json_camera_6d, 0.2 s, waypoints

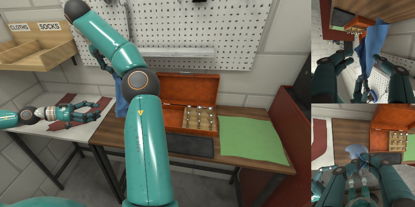R -155 -124 636, 28 57 77, 95 -8 -29, 0, tips 0 -5 146, 12 3 147, -12 3 146. L -256 27 683, 93 -8 35, -33 -55 76, 43, tips 0 30 145, 12 -30 146, -12 -30 146. Base. Camera 596, -7 -79 -61
{"right": {"position": [-0.155, -0.124, 0.636], "rotation": [0.107, -0.816, 0.568, 0.953, -0.078, -0.291], "gripper": 0.000, "thumb": [0.000, -0.005, 0.146], "index": [0.012, 0.003, 0.147], "middle": [-0.012, 0.003, 0.146]}, "left": {"position": [-0.256, 0.027, 0.683], "rotation": [-0.132, 0.830, 0.542, -0.335, -0.552, 0.764], "gripper": 0.043, "thumb": [0.000, 0.030, 0.145], "index": [0.012, -0.030, 0.146], "middle": [-0.012, -0.030, 0.146]}, "base": [0.000, 0.000, 0.000]}

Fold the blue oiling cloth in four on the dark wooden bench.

{"right": {"position": [-0.155, -0.124, 0.636], "rotation": [0.098, -0.822, 0.562, 0.955, -0.082, -0.286], "gripper": 0.000, "thumb": [0.000, 0.017, 0.134], "index": [0.012, -0.013, 0.139], "middle": [-0.012, -0.012, 0.139]}, "left": {"position": [-0.241, 0.026, 0.672], "rotation": [-0.140, 0.837, 0.529, -0.365, -0.540, 0.759], "gripper": 0.044, "thumb": [0.000, 0.031, 0.145], "index": [0.012, -0.030, 0.146], "middle": [-0.012, -0.030, 0.147]}, "base": [0.000, 0.000, 0.000]}
